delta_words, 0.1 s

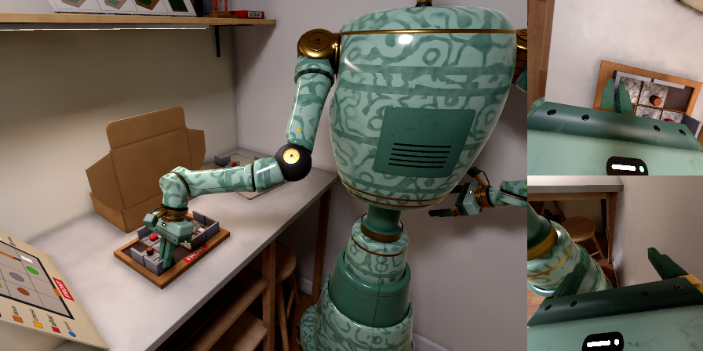R 590 533 857, -55 53 65, 62 -26 74, 110. L -261 545 591, -22 93 -30, -81 0 58, 6. Base. Camera 1411, 0 45 89, 100 1 0

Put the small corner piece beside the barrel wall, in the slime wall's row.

R right 0 L down 1 open 11 B500500500
